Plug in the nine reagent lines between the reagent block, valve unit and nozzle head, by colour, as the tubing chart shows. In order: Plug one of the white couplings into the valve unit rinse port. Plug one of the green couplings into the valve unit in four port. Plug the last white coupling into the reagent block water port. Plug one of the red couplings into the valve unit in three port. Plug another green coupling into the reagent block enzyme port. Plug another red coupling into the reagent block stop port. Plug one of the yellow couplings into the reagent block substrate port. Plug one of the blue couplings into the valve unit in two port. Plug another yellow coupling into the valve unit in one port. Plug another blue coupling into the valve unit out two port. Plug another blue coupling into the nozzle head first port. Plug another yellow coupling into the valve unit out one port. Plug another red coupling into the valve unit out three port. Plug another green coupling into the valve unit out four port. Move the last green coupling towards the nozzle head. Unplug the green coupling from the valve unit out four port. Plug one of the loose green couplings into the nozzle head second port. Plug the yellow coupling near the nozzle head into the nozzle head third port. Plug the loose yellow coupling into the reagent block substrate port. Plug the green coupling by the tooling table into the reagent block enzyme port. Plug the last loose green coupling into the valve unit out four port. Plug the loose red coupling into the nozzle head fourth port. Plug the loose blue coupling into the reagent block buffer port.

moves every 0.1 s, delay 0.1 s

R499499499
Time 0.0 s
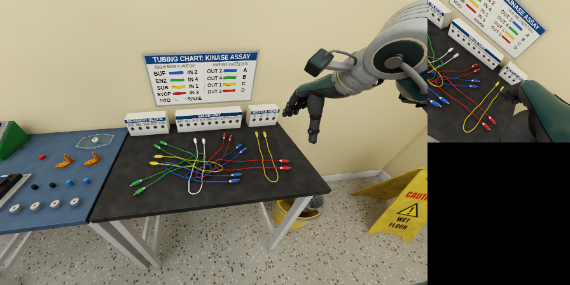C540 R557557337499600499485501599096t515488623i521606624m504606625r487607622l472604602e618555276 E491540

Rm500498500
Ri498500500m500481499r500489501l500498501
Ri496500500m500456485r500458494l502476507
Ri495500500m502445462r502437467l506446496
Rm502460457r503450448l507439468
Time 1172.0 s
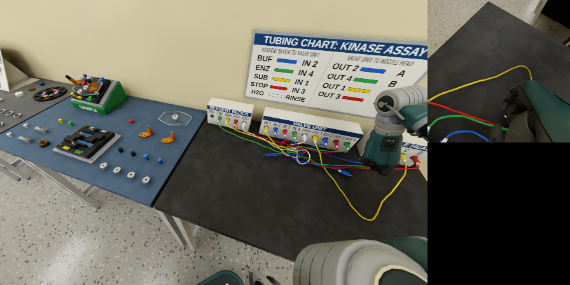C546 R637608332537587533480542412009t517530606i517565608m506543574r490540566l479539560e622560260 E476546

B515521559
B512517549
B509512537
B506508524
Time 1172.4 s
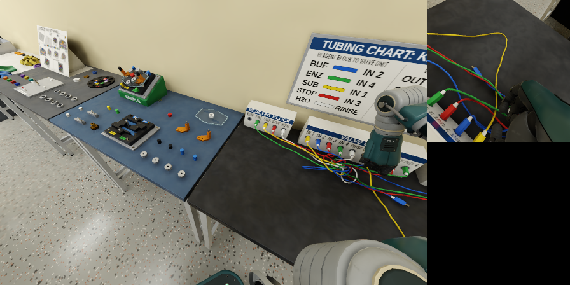C546 R638607332537587533480542412009t517530606i517565608m506543574r490540566l479539560e622560260 E476546

B503503510
hold
hold
hold
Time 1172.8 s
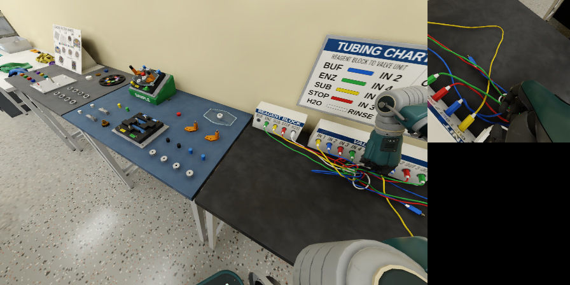C546 R638608333537587533480543412009t517530606i517565608m506543574r490540566l479539560e622560260 E476546

hold
hold
hold
hold
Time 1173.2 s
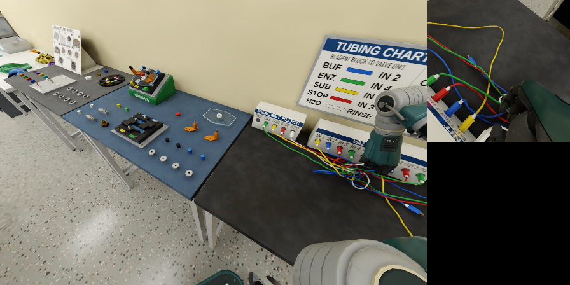C546 R637608333537587534480543412009t517530606i517565608m506543574r490540566l479539560e622560260 E476546

E499500
E485500
E457500
E422500
E391500
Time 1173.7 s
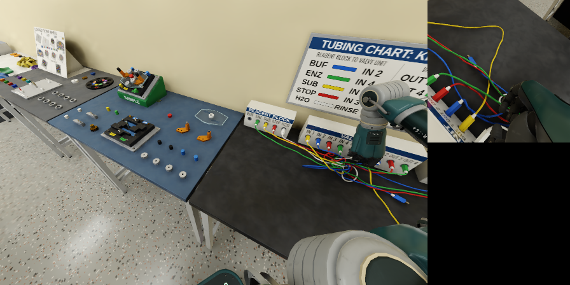C546 R622608351531587538492543410009t517530606i517565608m506543574r490540566l479539560e616560277 E468546

E373500
E371500
E385500
E415500
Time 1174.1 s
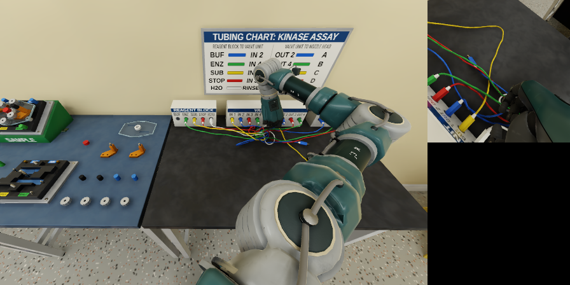C546 R545608395508587549539543418009t517530606i517565608m506543574r490540566l479539560e577560328 E438546

hold
hold
hold
hold
